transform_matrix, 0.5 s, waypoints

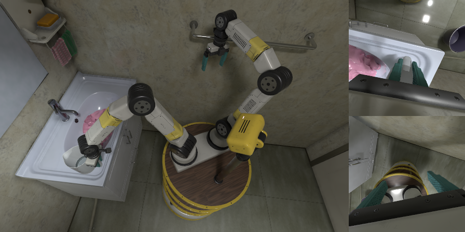R 377 -153 1323, 0 0 -100, 0 -100 0, 110. L 218 626 963, 5 10 -99, -87 49 0, 24. Camera -256 407 1978, 50 -27 -83, -41 -91 5
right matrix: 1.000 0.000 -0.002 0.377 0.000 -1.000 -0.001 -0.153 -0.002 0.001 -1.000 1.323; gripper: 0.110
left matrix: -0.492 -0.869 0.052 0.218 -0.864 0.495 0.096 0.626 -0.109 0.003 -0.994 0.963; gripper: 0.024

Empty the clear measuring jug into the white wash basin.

right matrix: 1.000 0.000 -0.001 0.376 0.000 -1.000 0.000 -0.154 -0.001 0.000 -1.000 1.323
left matrix: -0.491 -0.869 0.058 0.218 -0.863 0.494 0.105 0.626 -0.120 0.002 -0.993 1.001; gripper: 0.000
